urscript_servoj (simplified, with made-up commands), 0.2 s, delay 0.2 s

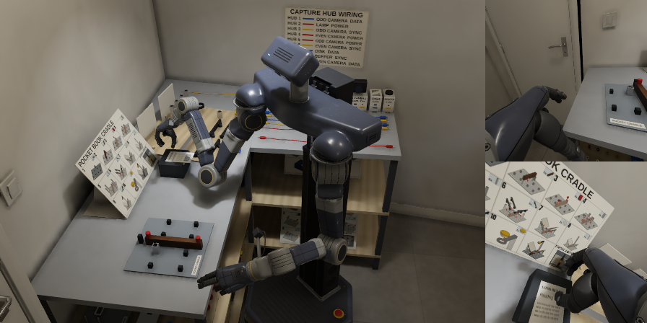R joints 26 37 47 114 -14 -103 -26, 292 -559 148, 4 0 -100, 54 -84 2, 38, tips 15 20 124, 24 73 126, 6 74 125, -10 41 65, -21 39 59. L joints 52 17 -36 105 56 -74 -8, 502 174 117, 15 -58 -80, -95 15 -28, 96, tips 15 12 123, 23 -106 124, 6 -106 125, -10 -40 66, -21 -39 60. Torso joints 557. Base. Camera 925 1011 1260, -44 -67 -60, -82 57 -5
right: servoj([0.4511, 0.6484, 0.8207, 1.9966, -0.2400, -1.7900, -0.4454])
right: rq_move(153)
right: set_thumb([0.015, 0.020, 0.124])
right: set_index([0.024, 0.073, 0.126])
right: set_middle([0.006, 0.074, 0.125])
right: set_ring([-0.010, 0.041, 0.065])
right: set_little([-0.021, 0.039, 0.059])
left: servoj([0.9056, 0.2942, -0.6267, 1.8289, 0.9774, -1.2924, -0.1470])
left: rq_move(0)
left: set_thumb([0.015, 0.012, 0.123])
left: set_index([0.023, -0.106, 0.124])
left: set_middle([0.006, -0.106, 0.125])
left: set_ring([-0.010, -0.040, 0.066])
left: set_little([-0.021, -0.039, 0.060])
set_torso([0.557])
set_base([0.000, 0.000, 0.0000])

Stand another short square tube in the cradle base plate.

right: servoj([0.4868, 0.6653, 0.8305, 1.9761, -0.2265, -1.7876, -0.4655])
right: set_little([-0.021, 0.039, 0.058])
left: servoj([0.9052, 0.2941, -0.6270, 1.8293, 0.9765, -1.2920, -0.1466])
left: set_ring([-0.010, -0.041, 0.066])
left: set_little([-0.021, -0.039, 0.061])
set_base([0.000, 0.000, 0.0003])
